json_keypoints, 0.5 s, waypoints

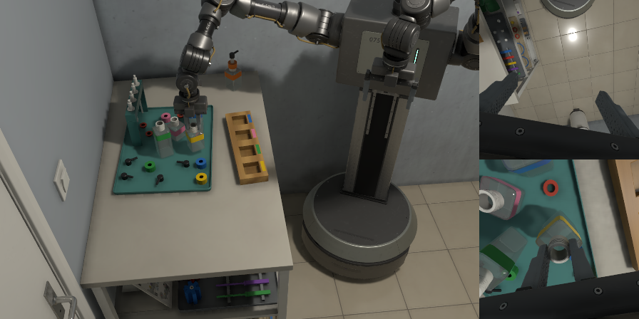R 452 -610 125, 0 0 -100, -30 95 0, 28. L 457 22 399, 0 0 -100, 0 100 0, 110. Base. Camera 1636 48 1289, -65 -27 -71, -35 94 -4
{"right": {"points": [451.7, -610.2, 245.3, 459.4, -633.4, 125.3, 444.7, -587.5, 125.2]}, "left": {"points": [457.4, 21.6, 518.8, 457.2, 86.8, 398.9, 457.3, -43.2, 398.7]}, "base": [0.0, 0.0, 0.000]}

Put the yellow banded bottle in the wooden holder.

{"right": {"points": [471.9, -500.6, 268.7, 489.5, -514.0, 148.8, 454.9, -487.1, 148.7]}, "left": {"points": [456.9, 22.8, 518.9, 456.9, 87.8, 398.9, 456.9, -42.2, 398.9]}}
